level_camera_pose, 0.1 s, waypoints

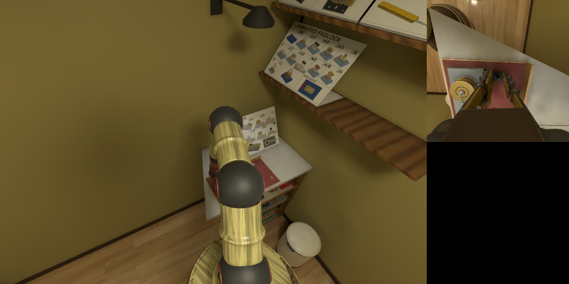R 21 1044 648, 0 100 0, -53 0 85, 24. Base. Camera 1084, 0 71 70, 100 0 0
R505761412500600500447500585024 B500500500

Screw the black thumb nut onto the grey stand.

R509749408500600500421500562015 B500500501
